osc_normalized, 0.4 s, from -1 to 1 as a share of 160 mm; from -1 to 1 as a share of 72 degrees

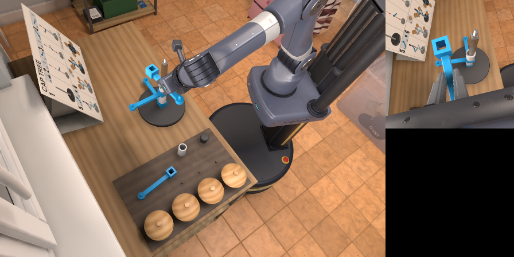R 588 103 299, 30 -50 -81, -85 -52 0, 15. Base. Camera 707 644 1005, -21 -45 -87, -97 20 13

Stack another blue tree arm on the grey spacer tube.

[-0.034, -0.166, 0.136, 0.000, 0.002, -0.098, 0.89, 0.000, 0.000, 0.000]
